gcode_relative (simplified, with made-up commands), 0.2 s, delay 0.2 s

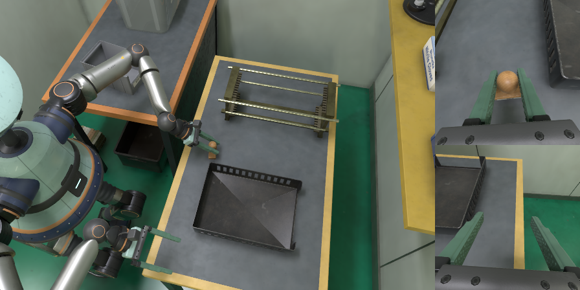R 509 -146 914, 83 5 -55, 2 -100 -6, 80. L 534 302 811, 75 11 -65, 14 -99 0, 32. Camera 693 -329 1886, -12 51 -85, 97 23 0

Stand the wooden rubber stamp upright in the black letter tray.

T2 G91 G1 X-0.6 Y-0.2 Z4.6 A0.0 B0.0 C0.0 S24.1
